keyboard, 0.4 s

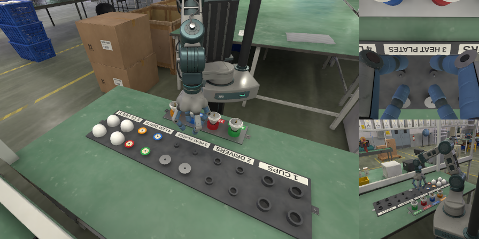R 32 470 507, 1 100 1, 29 1 -96, 52, tips 0 -35 158, 36 0 158, 0 35 158, -35 0 157. Base. Camera 575, -2 66 75, 100 3 0

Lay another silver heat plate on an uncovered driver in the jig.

> a69 f21 s64
